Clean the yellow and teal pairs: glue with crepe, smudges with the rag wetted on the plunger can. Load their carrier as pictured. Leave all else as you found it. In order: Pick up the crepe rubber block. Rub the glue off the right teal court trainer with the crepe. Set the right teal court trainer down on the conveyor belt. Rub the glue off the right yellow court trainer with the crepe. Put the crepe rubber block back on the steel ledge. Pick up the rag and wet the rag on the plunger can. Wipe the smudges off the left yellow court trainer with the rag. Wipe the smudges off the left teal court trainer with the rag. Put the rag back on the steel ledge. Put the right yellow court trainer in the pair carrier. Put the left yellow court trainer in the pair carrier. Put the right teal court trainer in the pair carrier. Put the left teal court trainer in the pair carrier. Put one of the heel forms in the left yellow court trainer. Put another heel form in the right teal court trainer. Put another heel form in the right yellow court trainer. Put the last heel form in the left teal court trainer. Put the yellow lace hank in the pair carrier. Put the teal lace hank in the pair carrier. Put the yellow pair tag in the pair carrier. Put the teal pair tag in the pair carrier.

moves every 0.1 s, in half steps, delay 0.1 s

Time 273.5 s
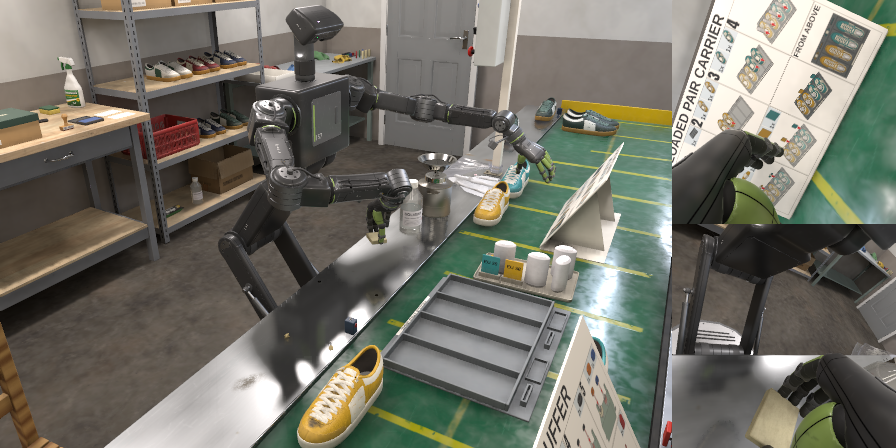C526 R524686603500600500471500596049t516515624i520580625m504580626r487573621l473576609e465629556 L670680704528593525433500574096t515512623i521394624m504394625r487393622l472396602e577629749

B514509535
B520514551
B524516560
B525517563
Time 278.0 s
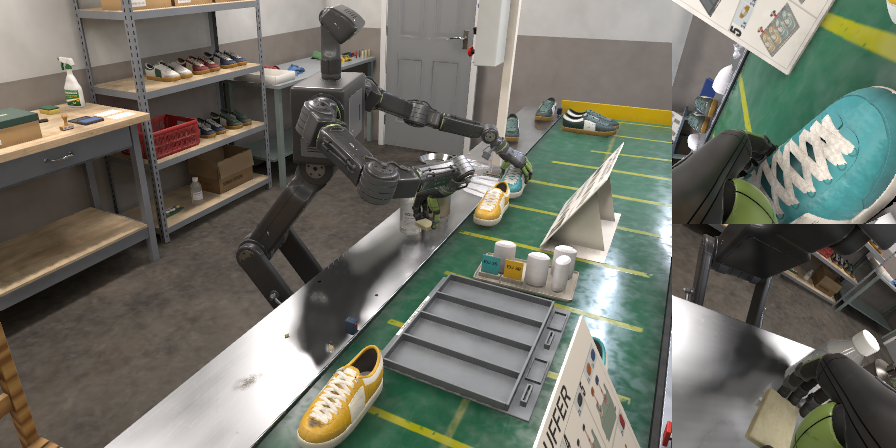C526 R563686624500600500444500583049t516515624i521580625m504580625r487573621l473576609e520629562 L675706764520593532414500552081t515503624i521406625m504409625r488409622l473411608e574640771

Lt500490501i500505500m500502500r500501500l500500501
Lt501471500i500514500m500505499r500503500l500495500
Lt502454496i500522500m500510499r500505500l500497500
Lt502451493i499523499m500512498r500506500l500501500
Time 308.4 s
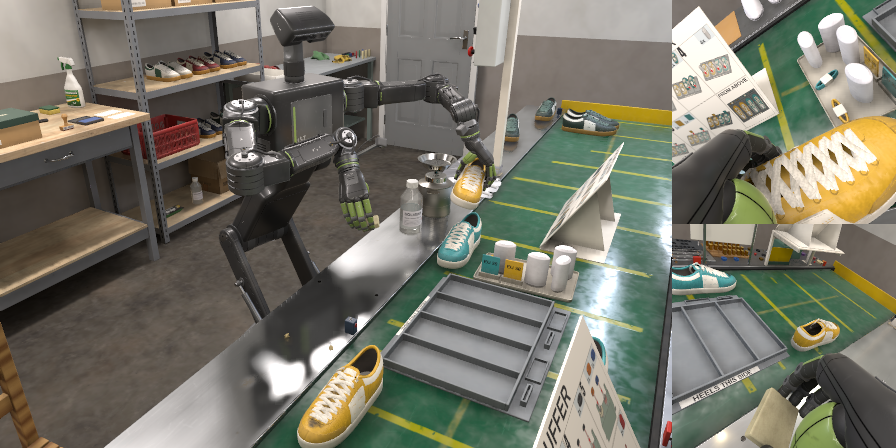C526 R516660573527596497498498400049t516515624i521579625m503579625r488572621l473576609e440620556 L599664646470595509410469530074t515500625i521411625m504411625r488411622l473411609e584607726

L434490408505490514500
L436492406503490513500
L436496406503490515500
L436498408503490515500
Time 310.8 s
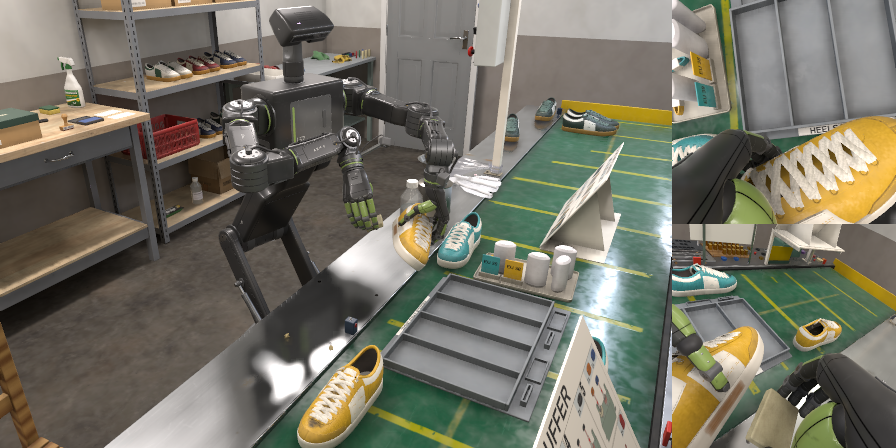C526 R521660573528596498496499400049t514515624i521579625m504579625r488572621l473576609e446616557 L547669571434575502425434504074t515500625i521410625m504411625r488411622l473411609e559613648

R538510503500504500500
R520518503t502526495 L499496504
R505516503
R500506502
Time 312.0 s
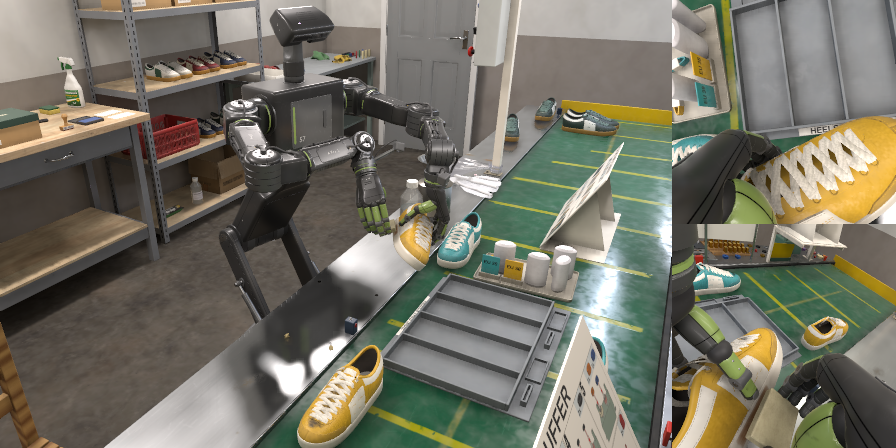C526 R527664573528596498494499400049t515515624i520579625m504579625r488572621l473576609e451618559 L548669571434575502425434504074t515500625i521410625m504411625r488411622l473411609e559614649

R500496502
Lt500453492i499526498m501513499
R500498502
R501502502
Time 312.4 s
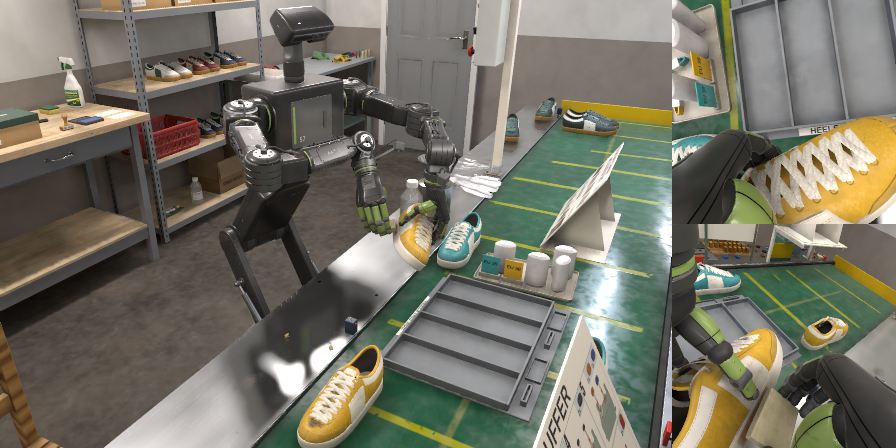C526 R527663573528596498494499400049t515515624i520579625m504579625r488572621l473576609e451618559 L548669571434575502425434504074t515499625i520410625m504411625r487411622l473410609e559614649

R501508502
R501510502
R501508502t503526495
R501508502
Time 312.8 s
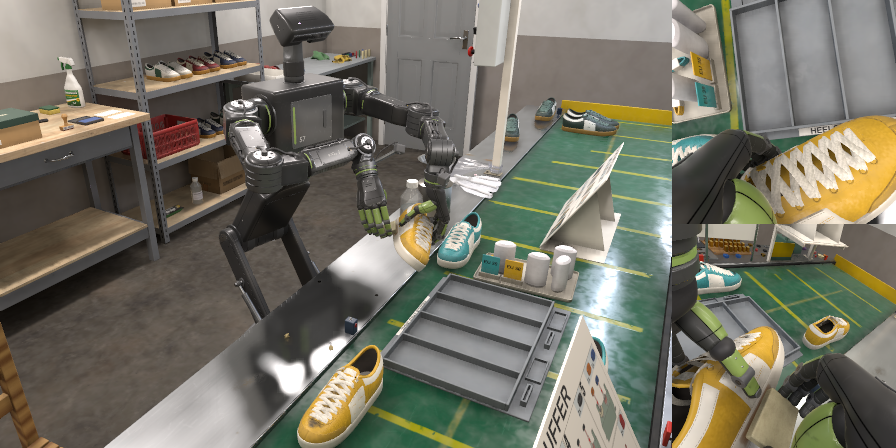C526 R528665573528596498494499400049t515515624i520579625m504579625r488572621l473576609e451619559 L548669571434575502425434503074t515499625i520410625m504411625r487410622l473410609e559614649

R500496502 L499496504
hold
hold
hold
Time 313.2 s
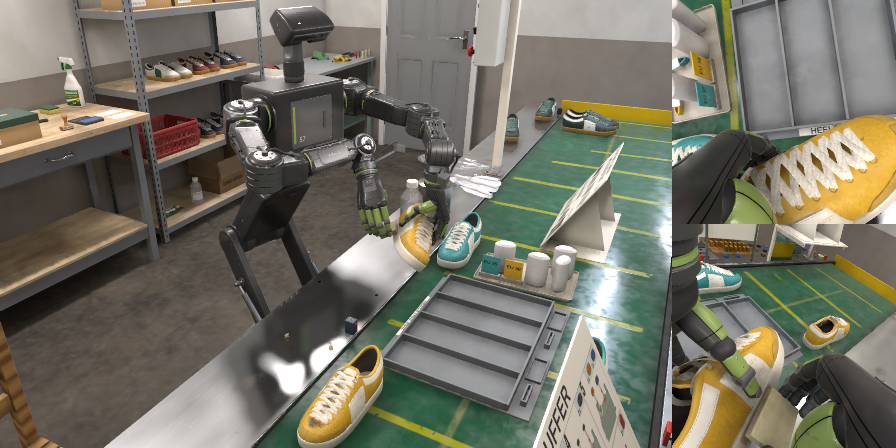C526 R528665573528596497494499400049t516515624i520579625m504579625r488572621l473576609e451619559 L548669571434575502425434503074t515499625i520410625m504411625r487410622l473410609e559614649

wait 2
R499498498
R499498479
R499498471
R500498498
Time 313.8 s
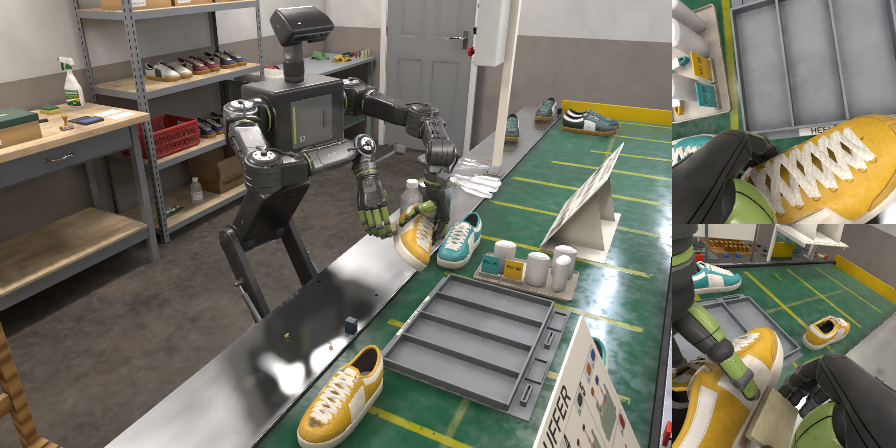C526 R528665570528596497494499400049t516515624i520580625m504579625r488572621l473576609e449619558 L548669571434575502425434503074t515499625i520410625m504411625r487410622l473410609e559614649

R502498535
R503500554t500525495r500499500
R503500548
R502498509
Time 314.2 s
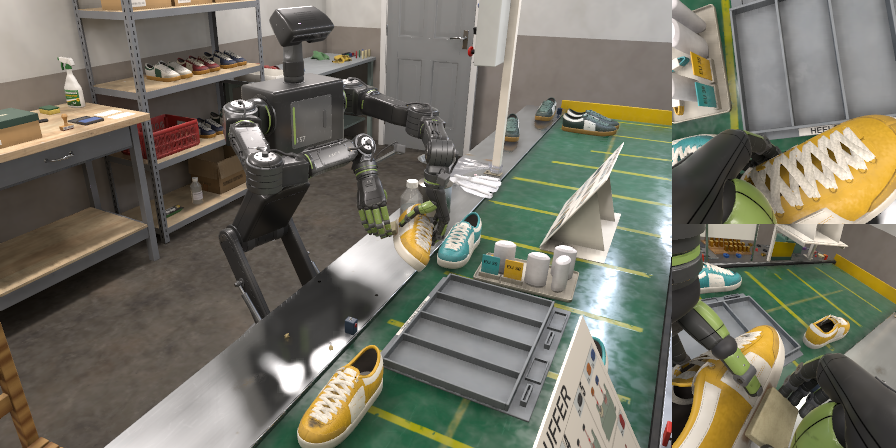C526 R528665576529596497494499400049t516515624i520580625m504580625r488571621l473576609e454621560 L548669571434575502425434504074t515499625i520410625m504411625r487410622l473410609e559614649

R499498471
R498498450500500498500
R496498456
R499498496 Lt497455492i500528497r501507500
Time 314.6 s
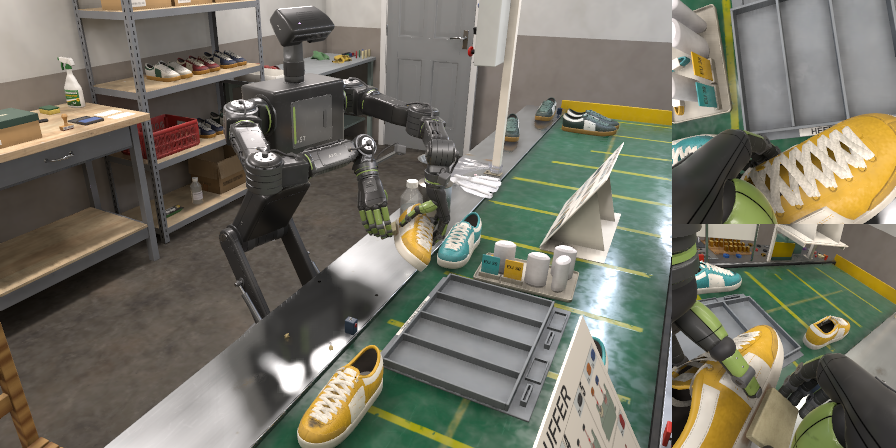C526 R528666570529596498494499400049t515515624i520580625m504580625r488571621l473576609e449620559 L548669571434575502425434503074t516499625i520409625m504410625r487410622l473411609e559614649

R502498535
R505500557
R504500550
R502500509
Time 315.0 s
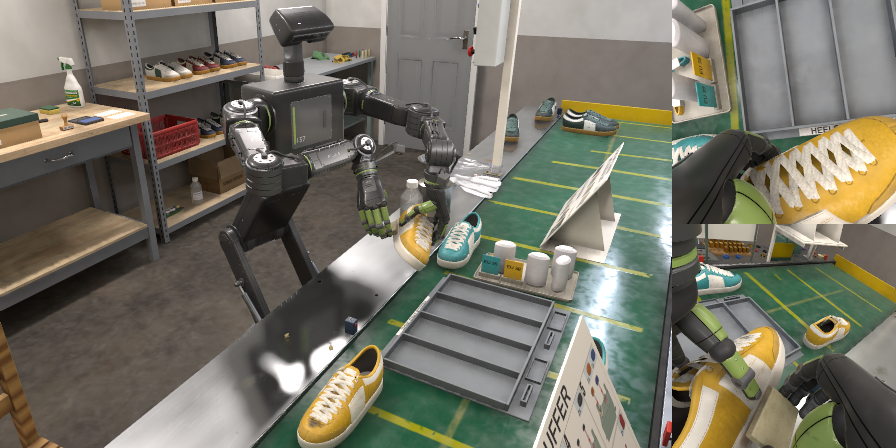C526 R528666576529596497494499400049t515515624i520580625m504580625r488571621l473576609e453622560 L548669571434575502425434503074t514499624i520410625m504411625r488410622l473410609e559614649

R499500471
R496498450i501486499r500501500
R496498458
R499498496
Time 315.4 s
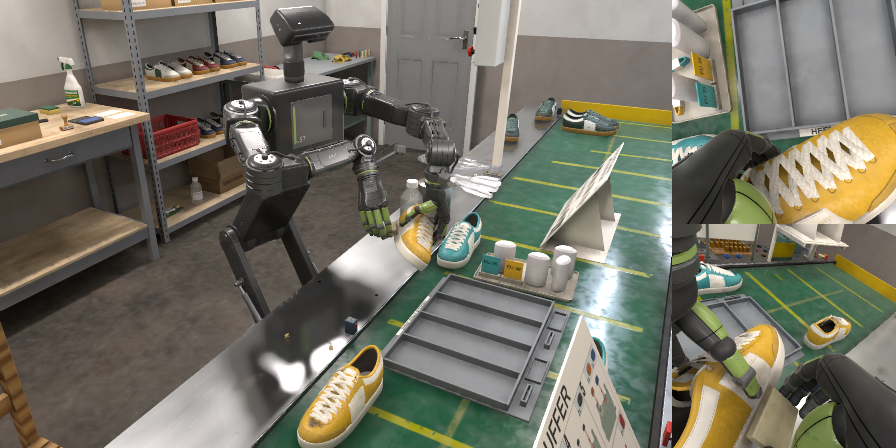C526 R528666570529596498494499400049t514515624i521579625m504580625r488571621l473576609e449621559 L548670571434575502425434503074t516499624i520409625m504410625r488410622l473410609e559614649

R502500533
R505500555t503524495i500488498r500499500
R504500550
R502500511t501522495 Lt501455493i500527498m501515498r500507500l499503501
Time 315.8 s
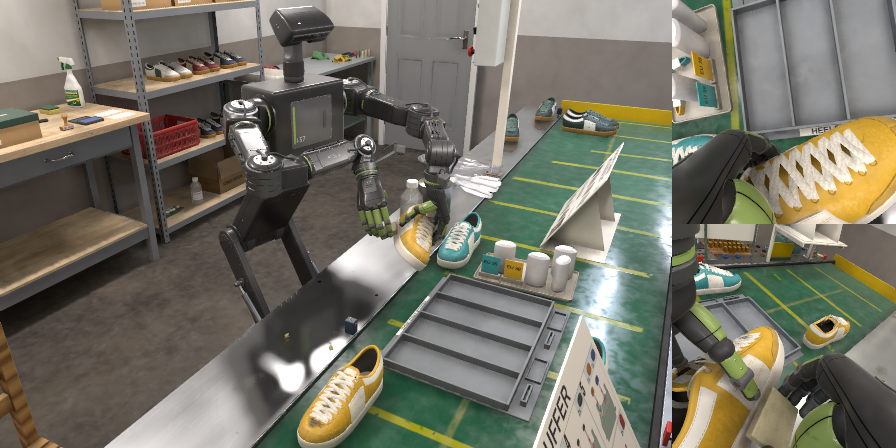C526 R528666576529596497493499400049t516516624i521580625m504580625r488571621l473576609e453622560 L548670571434575502425434503074t513499624i520410625m504410626r488409622l473409609e560614649

R498500473
R497498452t500524495i499486499r500501500
R498498458t502527495i499488499
R499498496
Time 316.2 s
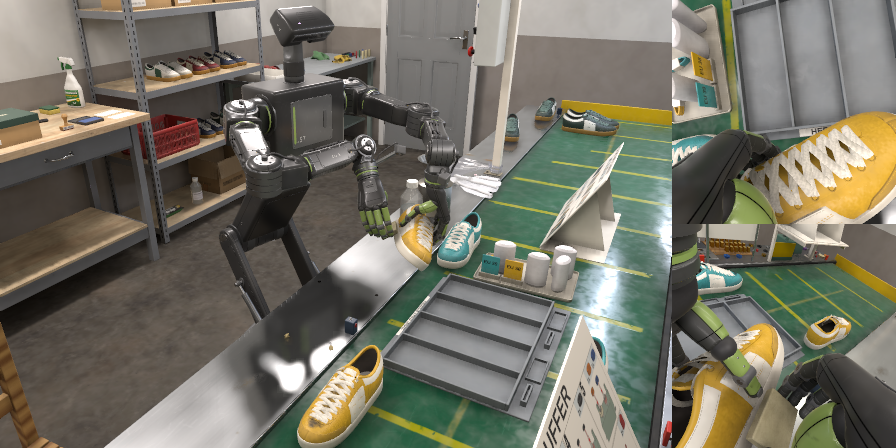C526 R528666570529596498494499400050t514514624i521578625m504579625r488571621l473576609e449622559 L548670571434575502425434503074t517498625i521409625m504410626r488410622l472411609e559614649

R502498533
R505500555t503525495r500499500
R504500550
R502500511t501523495i500486498m500490497 Li500528498r501507500l501503501
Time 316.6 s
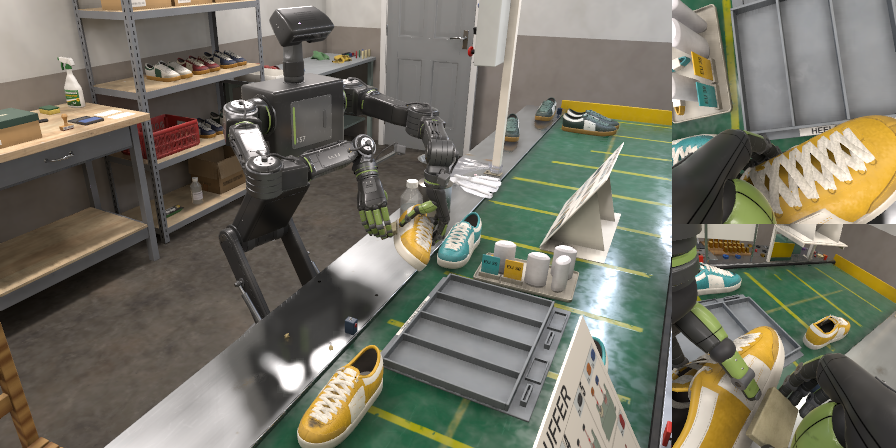C526 R528666576529596497493499400049t516516624i521580625m504580626r488571621l473576609e453623561 L548670571434575502425434503074t514499624i521409625m504410626r488409622l472410609e560614649

R498500473
R497498454
R498498458t501525495r500501500
R499498496t502527495
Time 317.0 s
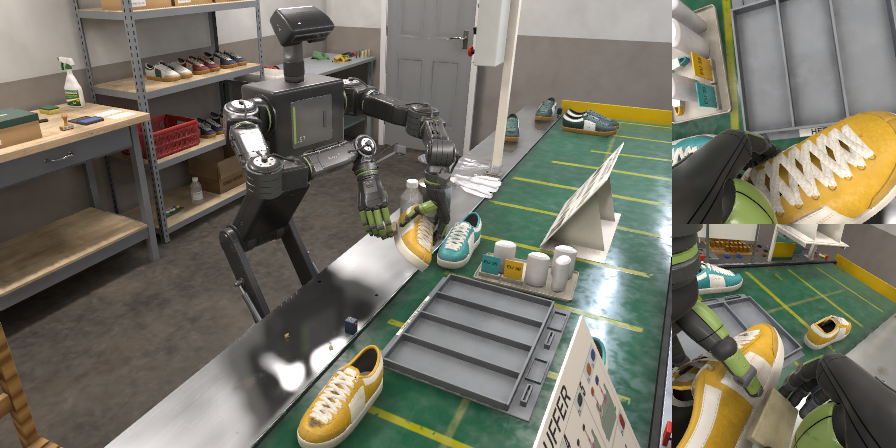C526 R528666570529596498494499400049t515514624i521579625m504579625r488571621l473576609e449623559 L548670571434575502425434503074t517498625i521409625m504410626r488410622l473411609e559614649

R502498533
R503500554
R504500550i500485498r500498500
R501500513
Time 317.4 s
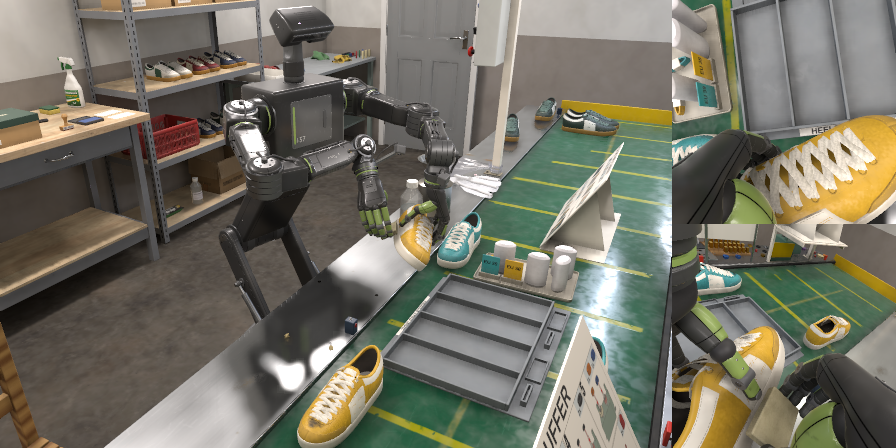C526 R528666576529596497493499400049t516516625i520580625m503580625r488572621l473576609e453624561 L548670571434575502425434503074t514499624i521409625m504410626r488410622l473410609e560614649

R499500479
R497500477t500525495m501489498r500502500
R498498489
hold
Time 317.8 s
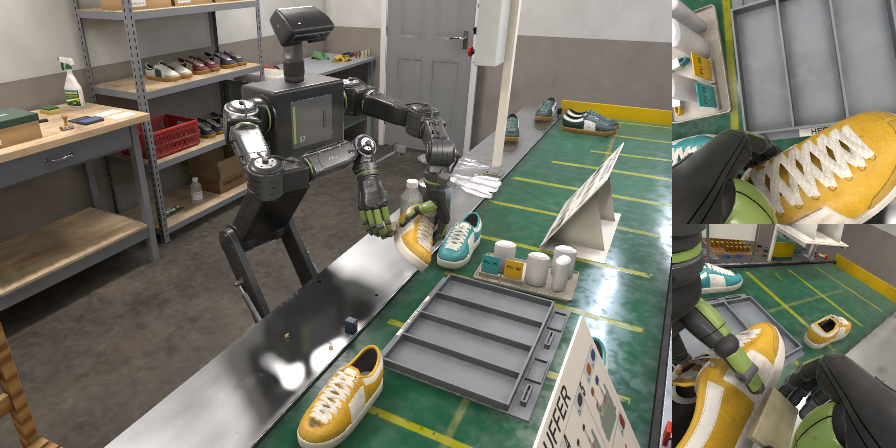C526 R528666573529596498494499400049t514515625i521579625m504580625r488571621l473576609e451624560 L548670571434575502425434503074t516499625i521409625m505410626r488410622l473411609e559614649

Ri500487499m500490498r500499500
R495494503t503525495r500498500
R477484503
R458476502t503524495i500488499r500501500e470476487 Lt497455492l501501500
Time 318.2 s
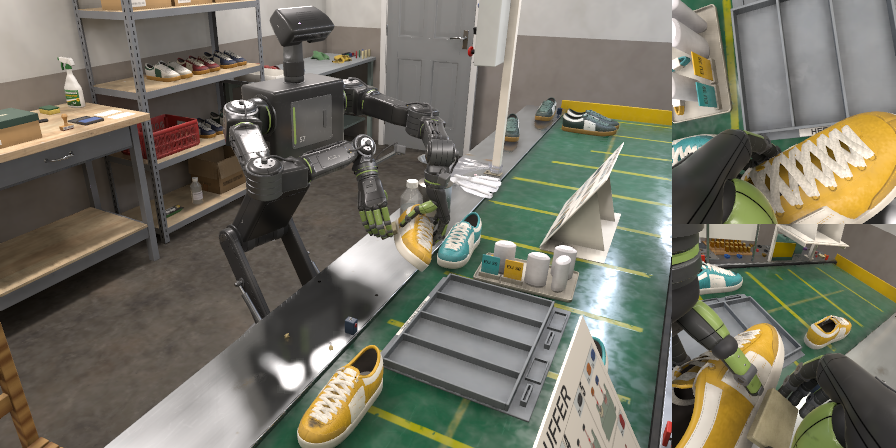C526 R527665573529596498494499400049t514515625i521580625m504580625r488571621l473576609e449623559 L548669571434575502425434503074t516499625i521409625m505410626r488410622l473411609e559614649

R453472505e467460484
R459474507e474460488
R476484506t501522495i500486498r500500501e483474492
R493494504e498492500
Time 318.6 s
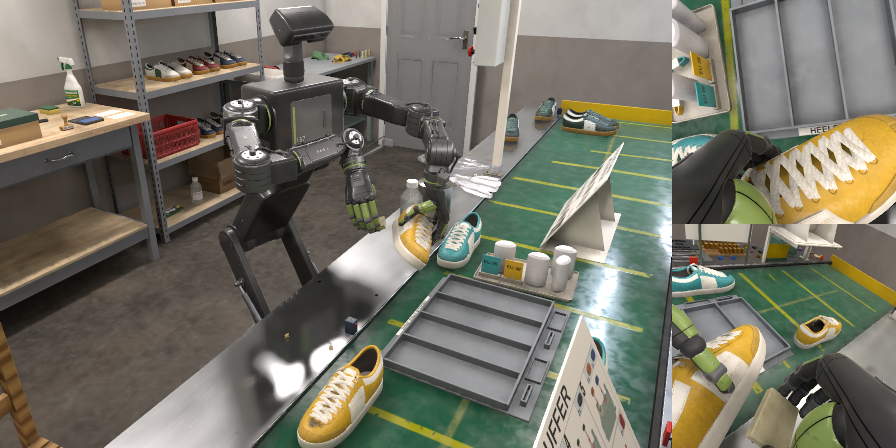C526 R519660574530596497494499400049t515516625i521580626m504580625r487571621l473576609e444616557 L547669571434575502425434504074t515499624i521410625m505411626r488410622l473411609e559614649

hold
Rt501524495r500502500
R500498502500498502500 L503492505
R499500506500490502500 L511474515
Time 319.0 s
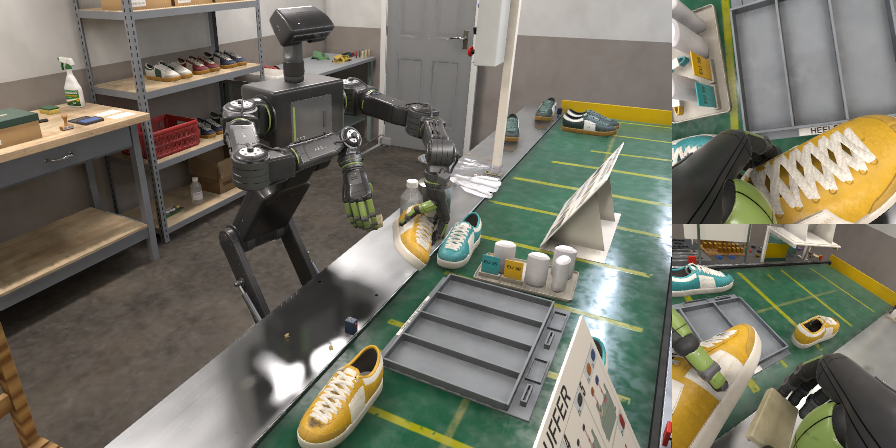C526 R518660574529596498494499400049t515515624i521580626m504580625r487571621l473576609e444616557 L548669571434575502425434504074t515500624i521410625m505411626r488410622l473411609e560614649

R500504508500480502500t502524495r500499500 L524454526
R502508511500470502500 L536436538
R503510511500466502500 L543424543
R501512513500464502500r500501500 L546420546
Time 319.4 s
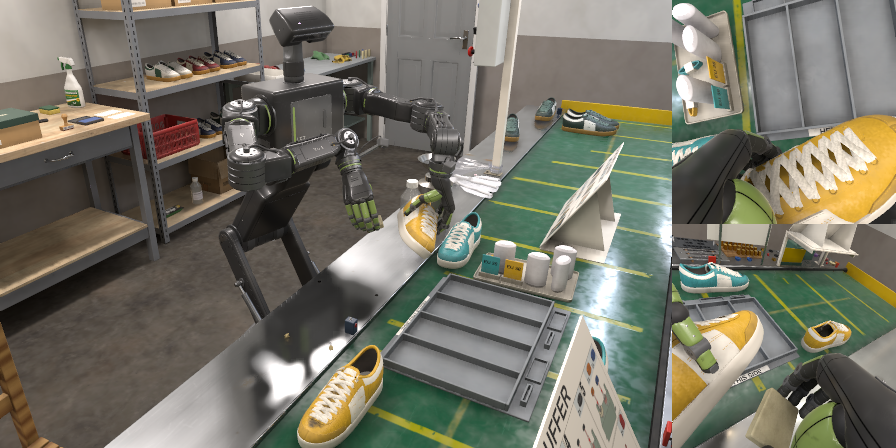C526 R519662575527596503511500401049t515515624i521580626m504580625r487571621l473576609e439616556 L554659576434575502425434504074t515500624i521410625m505411626r488410622l474411609e566608655

R501512513500462502500 L546420546
R501512513499462504500e468494494 L545420544
R502510511499462504500r500499500 L542426541t500453492i499526497m500513498r500506500l499501501
R502510511500464502500 L533438535e511466521
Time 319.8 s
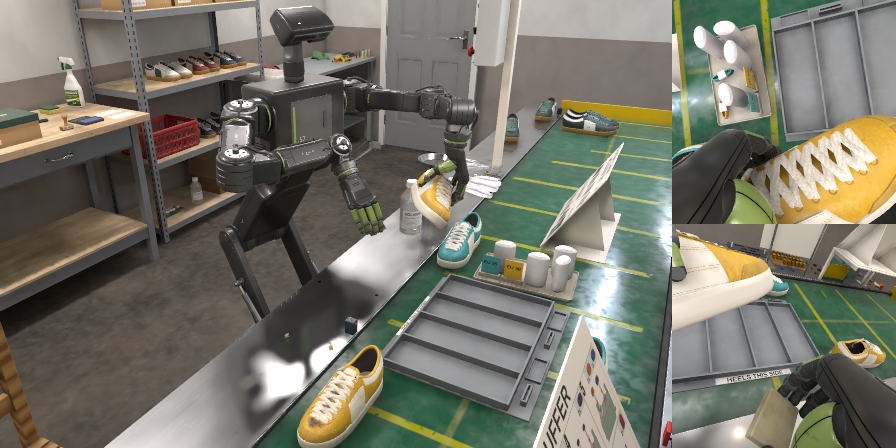C526 R519665578522597509538500408049t515515624i521580626m504580625r487572621l473576609e433616555 L564643586434575502425434504074t515500624i521410625m505411626r488410622l473411609e572601663

R502512511498464501500 L523456526
R502512511498462501500 L511476515
R503512511498462501500r500501500 Lt500454493l500503501
R502512511498464501500 L500496502
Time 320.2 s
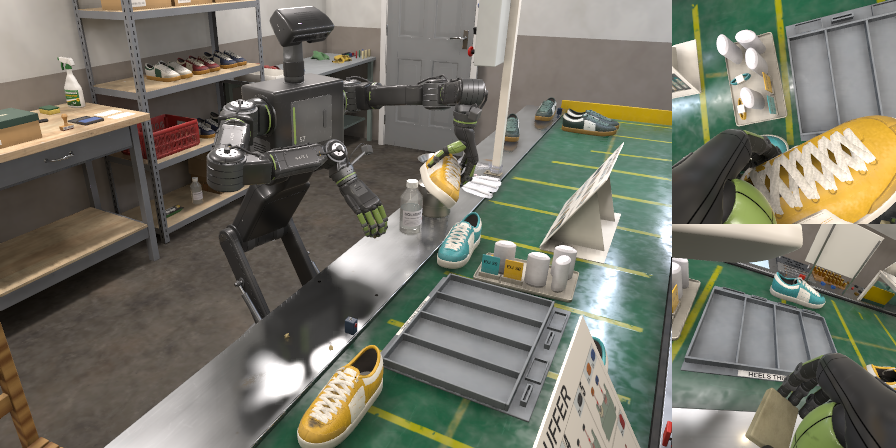C526 R520668580517598514562500422049t515515624i521580626m504580625r487571621l473576609e428616555 L568636590434575502425434504074t514499624i520410625m504411626r488410622l473411609e573598665

R501512513498464501500e484492498
R501510513498464501500 Lr500506500l500502500
R503510513498462501500i499486498r500499500
R503510513498462501500
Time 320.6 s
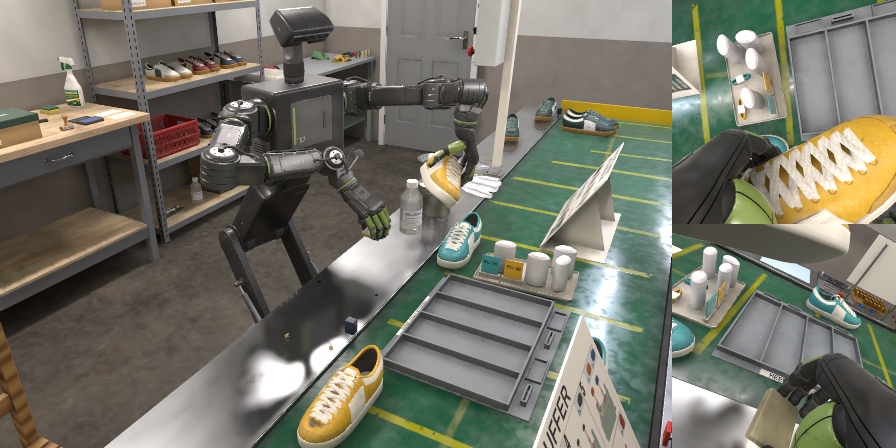C526 R520672582511598516581500442049t515515624i521580626m504580625r487572621l473576609e425615555 L568636590434575502425434504074t514499624i520410625m504411625r488410622l473411609e573598665

R502512511498464501500 Lt501454493l500504501
R502512511496464499500
R503510513496464499500r501501500
R503510513496462501500
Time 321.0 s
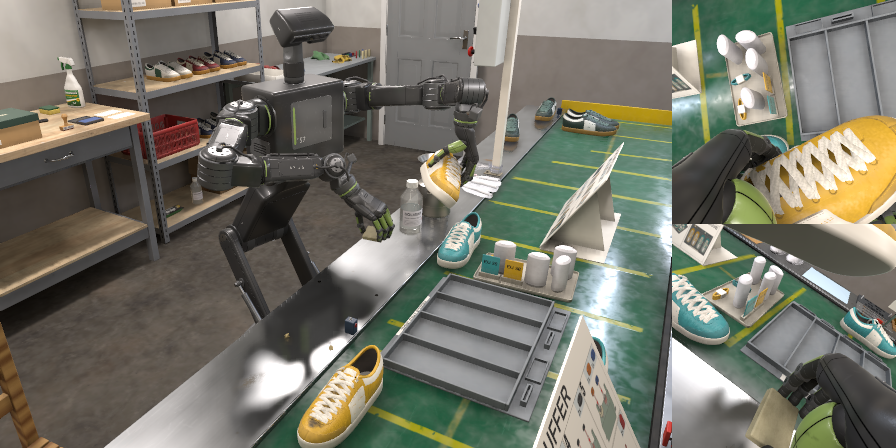C526 R520675584505599516594500467049t516515624i521580626m504580625r487571621l473576609e424615555 L568636590434575502425434504074t515499624i520410625m504411625r488410622l473412609e573598665

R503512513496462501500e511486498
R503512513496464499500t501524495r500499500
R503512513496464499500
R501512513496464499500
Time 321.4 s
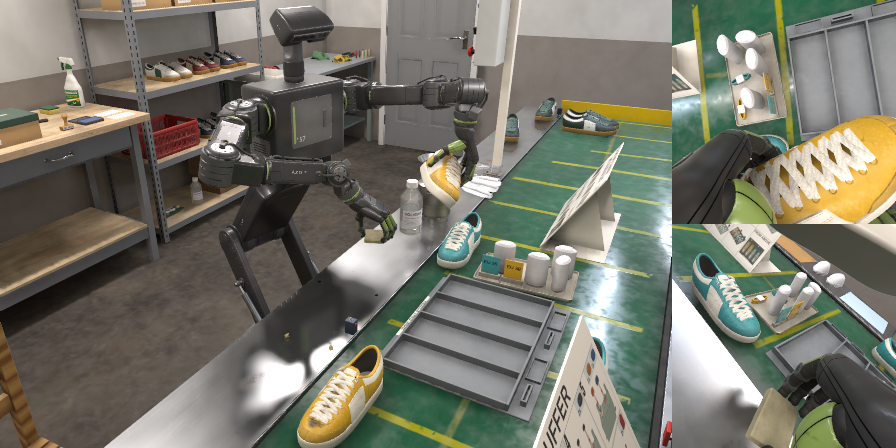C526 R521678586500599514600501494049t515515624i521580626m504580625r487571621l473576609e427613555 L568635590434575502425434504074t515499624i520410625m504411625r488410622l473412609e573597665

R501510513496462499500
R501512513496462499500
R503512513496464499500
R503512515496464499500
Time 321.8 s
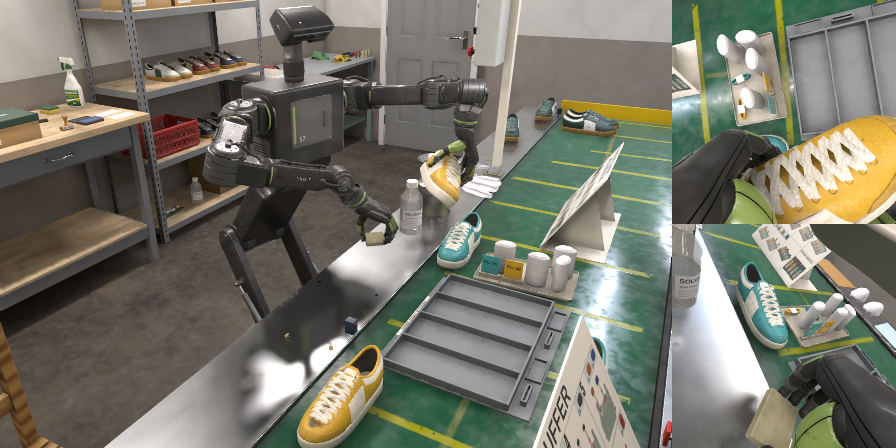C526 R521681589497599512598501522049t515515624i521580626m504580625r487571621l473576609e430613555 L568636590434575502425434504074t515499624i520410625m504411625r488410622l473412609e573597665

R501512515496462499500
R501512515497462497500
R501514513497464497500
R501512513497464497500
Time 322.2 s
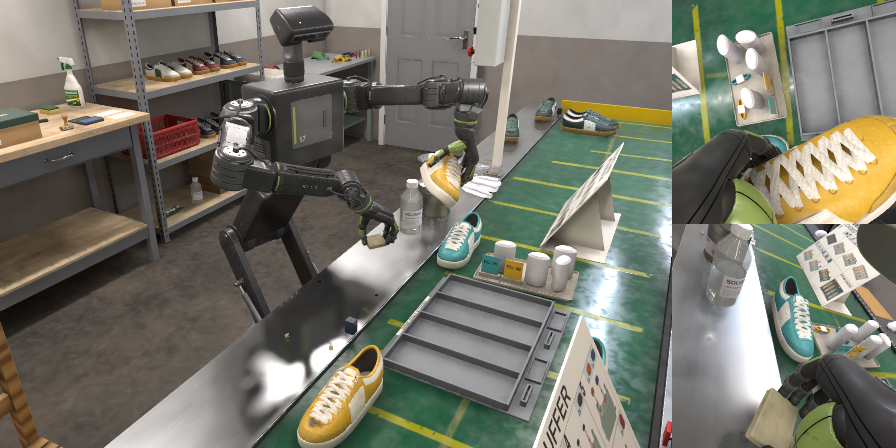C526 R522684591495599509588501548049t515515624i521580626m504580625r487571621l473576609e434617555 L568636590434575502425434504074t515499624i520410625m504411625r488410622l473412609e573597665

R501512515495462497500e528514505
R501512515497462497500
R501514513497462497500
R501514513497464497500
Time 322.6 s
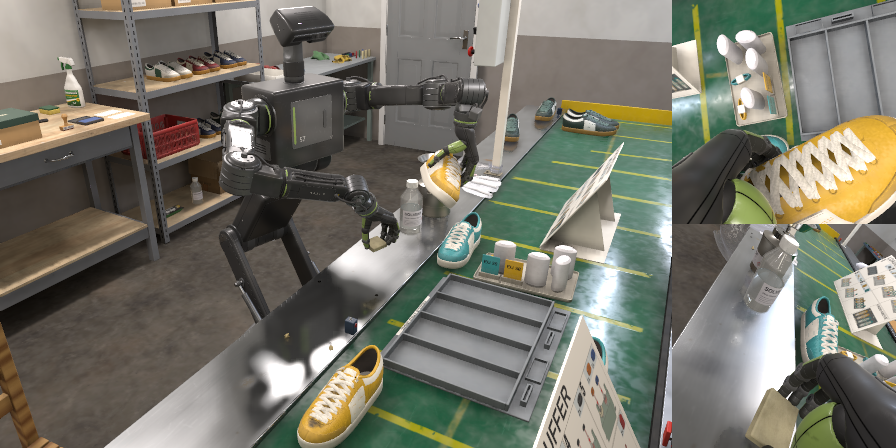C526 R522687594494600505571500571049t515515624i521580626m504580625r487571621l473576609e439621556 L568636590434575502425434504074t515499624i520410625m504411625r488410622l473412609e573597665

R499512514497464497500
R499512514497462497500
R499512512497462497500
R501512513497462497500e535510510
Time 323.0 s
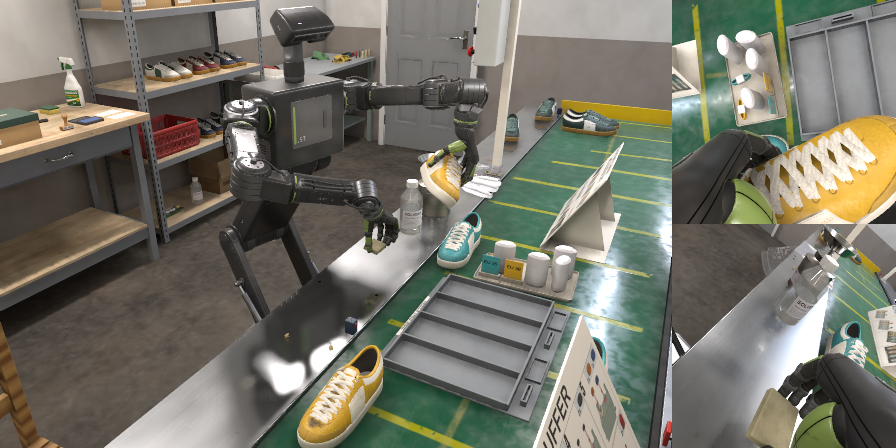C526 R522691596496600502548501588049t515515624i521580626m504580625r487571621l473576609e445624558 L568636590434575502425434504074t515499624i520410625m504411625r488410622l473412609e573597665

R501512515499464498500e536506511
R501514515499464496500
R499514512499464496500
R499512512497462495500t500524495
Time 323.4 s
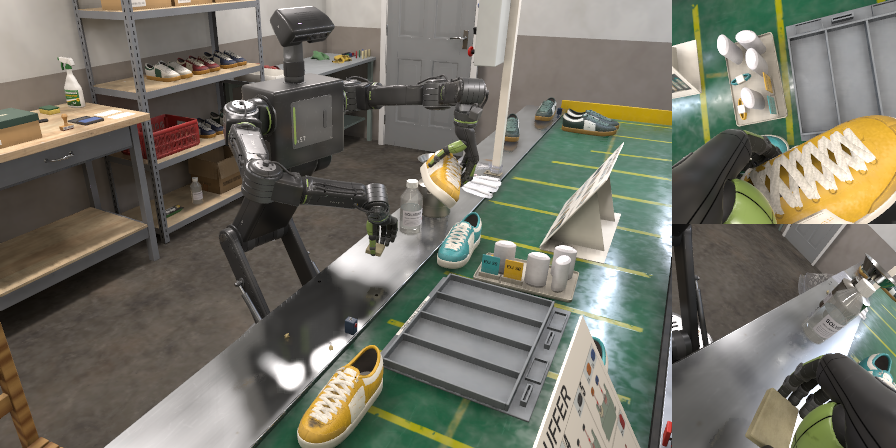C526 R522694599498600500522500597049t515515624i521580626m504580625r487571621l473576609e451627561 L568636590434575502425434504074t515499624i520410625m504411625r488410622l473412609e573597665

R499512512497462495500
R499512514499464498500
R499514514500464498500
R501512513501464496500
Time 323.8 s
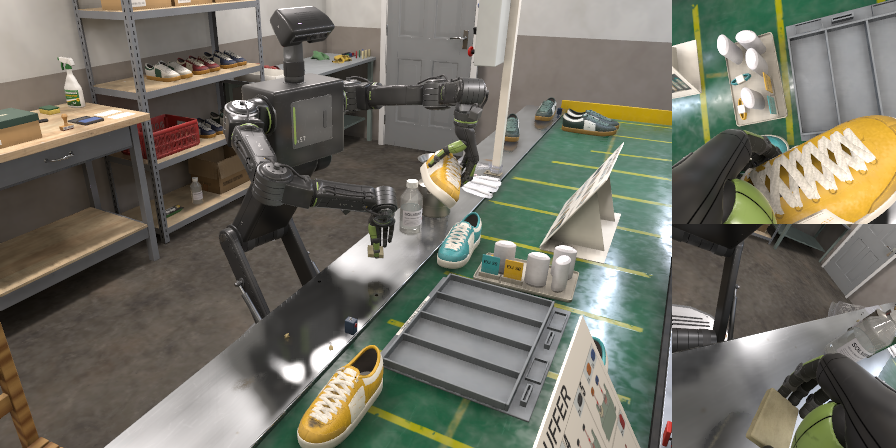C526 R523697601501600499495501600049t515515624i521580626m504580625r487571621l473576609e457629564 L568636590434575502425434504074t515499624i520410625m504411625r488410622l473412609e573597665

R500512510499466496500e533502516
R500508510499472498500
R498504508499480498500
R499502506500490498500
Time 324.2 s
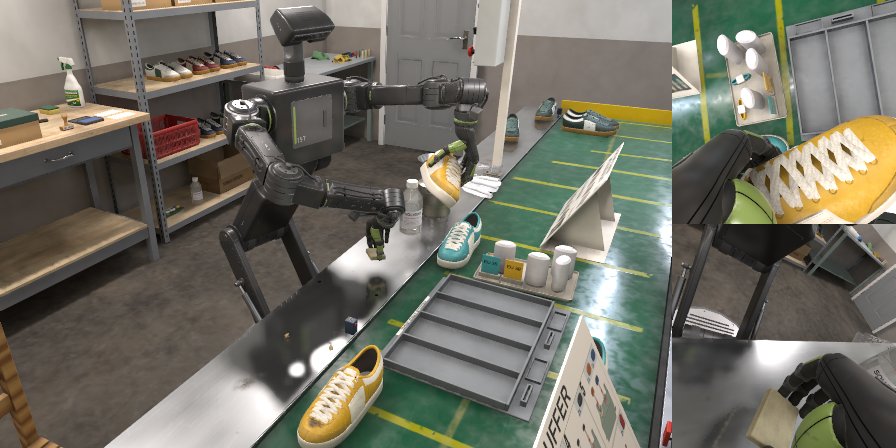C526 R523700603503600500472501596049t515515624i521580626m504580625r487571621l473576609e463630567 L568636590434575502425433504074t515499624i520410625m504411625r488410622l473412609e573597665

R498500501
R498498500500500500500
hold
hold
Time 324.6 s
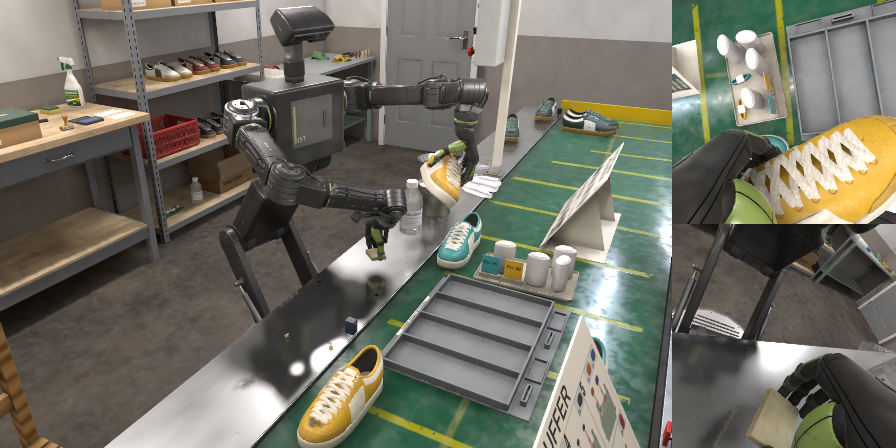C526 R523700603503600500469501595049t515515624i521580626m504580625r487571621l473576609e463630567 L568636590433575502425433504074t515499624i520410625m504411625r488410622l473412609e573597665

hold
hold
L497498503
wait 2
R496500499
R496514499
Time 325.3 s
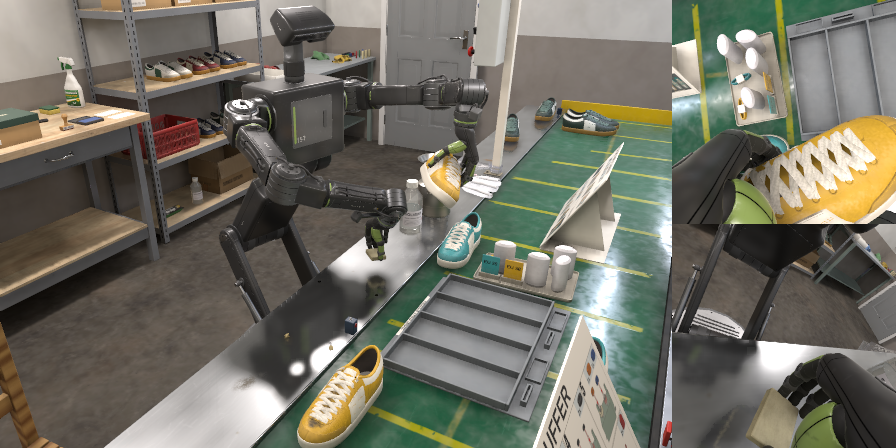C526 R523700603503600500469501595049t515515624i521580626m504580625r487571621l473576609e463630567 L568636590433575502425433504074t515499624i520410625m504411625r488410622l473412609e573598666

R496528501
R498534501
R498534501499500498500
R498526501
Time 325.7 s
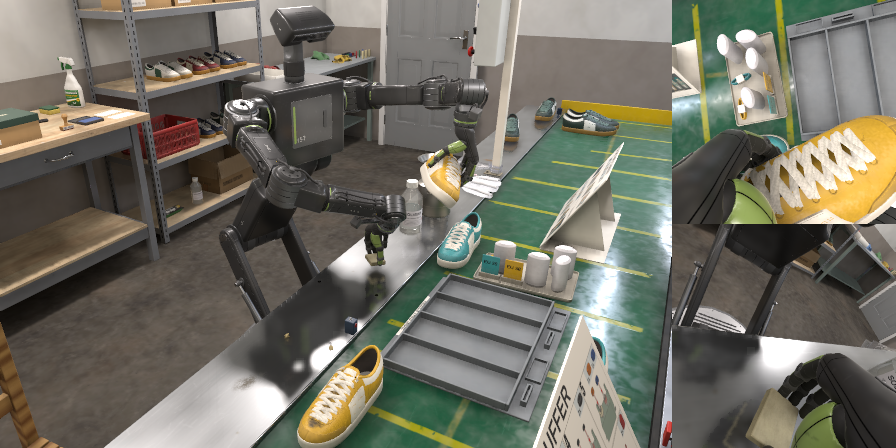C526 R523706603503600500469501595049t515515624i521580626m504580625r487571621l473576609e463634568 L568636590434575502425433504074t515499624i520410625m504411625r488410622l473412609e573598666

R498518501
R498508500
hold
R498500501
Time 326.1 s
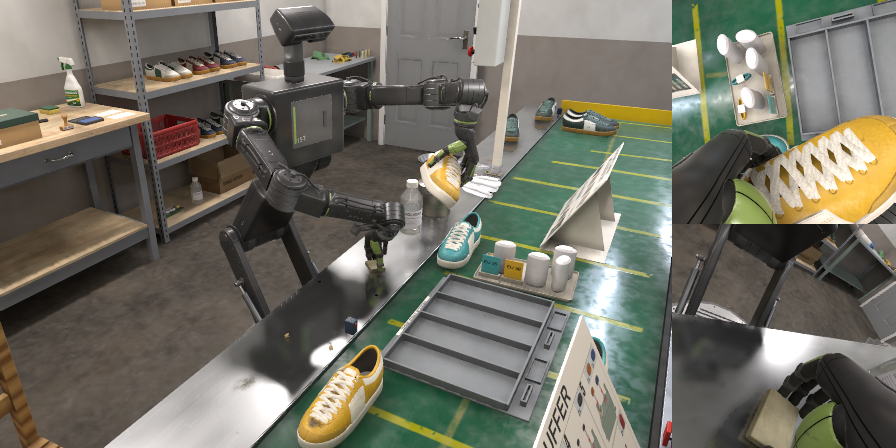C526 R523710603504600500469501595049t515515624i521580626m504580625r487571621l473576609e463635569 L568636590434575502425434504074t515499624i520410625m504411625r488410622l473412609e573598665

L500496502
Rt500518497i500490499m500492498 L499496506
Rt500506500i500497500m500497500 L498496518499508496500
Rt500499500i500501500m500501500r500501500l500501500 L498498533500516490500
R498498501t500497500i500503500m500503500r500504500l500504500 L500498549499524487500
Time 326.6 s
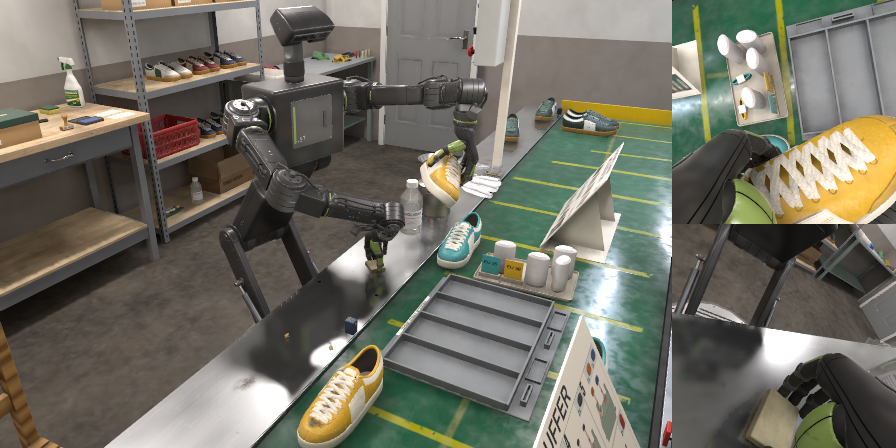C526 R523710603504600500469501595051t515514625i521580626m504580626r487571621l473576609e463635569 L568636592435576504424435507074t515500624i520410625m504411625r488410622l473412609e575598668

Rt500496500i500505500m500505500r500506500l500506500 L500496560497528485500
R500496502t500488500i500512500m500512500r500517501l501513500 L501496564496530483500
Rt500490500i500509500m500510500r501518501 L499498565496532483500
R498496501t500495500i500503500m500504500r500514500 L499498565496532485500
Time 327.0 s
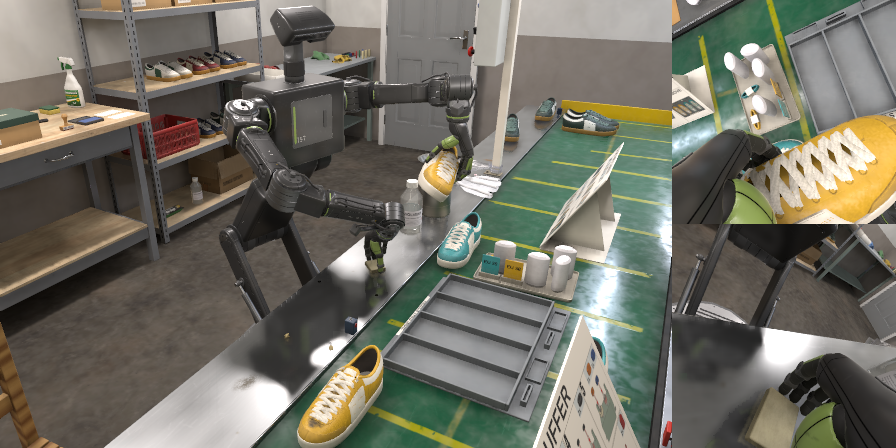C526 R523710603504600500469501595070t515505625i521590626m504590626r487583622l473588610e463635569 L569636605447584515420445524074t515500624i520410625m504411625r488411622l473412609e581598681

R496492499r500505499l500503499 L499498565494532484500
R496476493500508500500l499504499 L499498565494532484500
R495460486500520500500r500499500e480476481 L499498565493532486500e512500571
R493442478500530500500e468466472 L497498565491532486500
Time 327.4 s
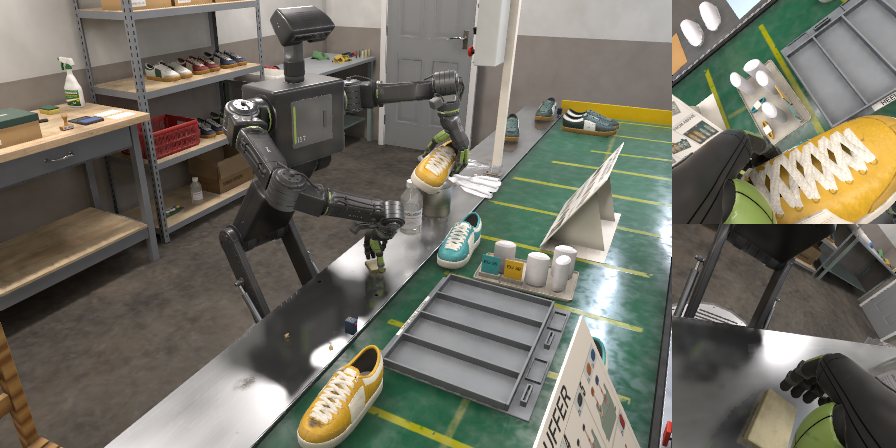C526 R522706602504600500473502596073t515503625i521590626m504591626r487591621l473592608e460633567 L569637620462590522422457546074t515500624i520410625m504411625r488411622l473412609e585598696

R490430475501534502500e460464470 L496498567491532486500
R490424473501536502500e456462471 L496498567491532487500
R491424471502538500500e455460473 L499500565488530489500
R491426471502538500500e456460477 L501500566488530489500
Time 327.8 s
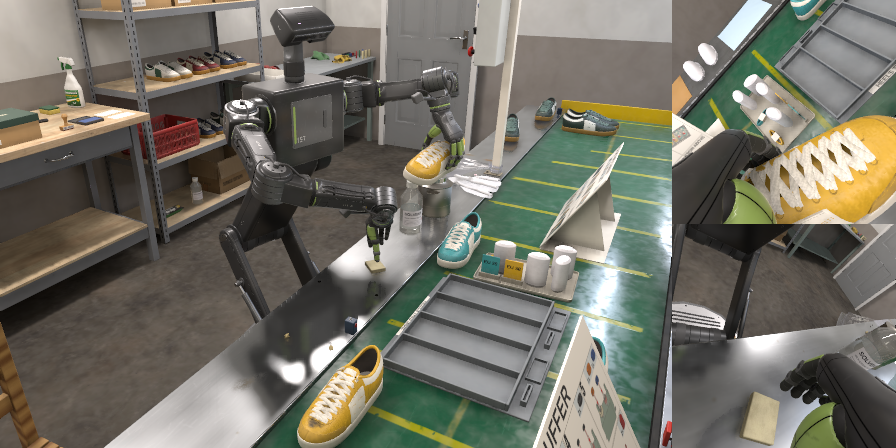C526 R521692596503600499499501600073t515503625i521590626m504591626r488591621l473592608e451624560 L570638634477595522432469566074t515500624i520410625m504411625r488411622l473412609e586600714

R490430473502538500500e455466481 L498498567488532489500
R490438473500538502500 L498498567486532490500
R490446473500538502500 L498500567486532490500
R491452471502538500500 L500498568486532490500
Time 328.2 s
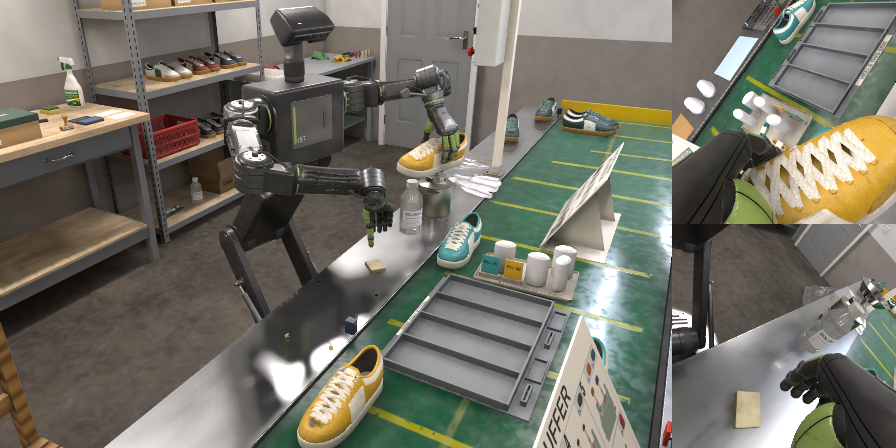C526 R519678590502600498527502596073t515503625i521590626m504591626r488591621l473592608e441617556 L570638648490598515448482583074t515500624i520410625m504411625r488411622l473412609e581604736

R490462473502536500500 L500498568485530492500
R490472473502536500500 L500500568485530494500t502453493i501526498r499506500
R490478473502538500500 L499500564485530494500
R488486472500538500500 L498498551488524497500
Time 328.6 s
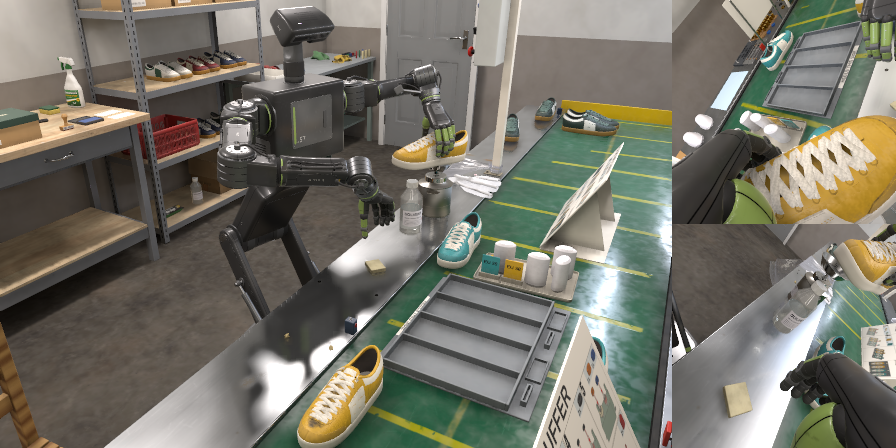C526 R518671584501600499553501585073t515503625i521590626m504591626r488591621l473592608e432614555 L571639662498600505468494595074t515500624i521410625m504411625r487411622l473412609e568606759

R488494472500538500500e466484498 L499498537492516498500
R489504471502538500500 L500498518496508499500
R491510471502536500500
R488516472502536500500
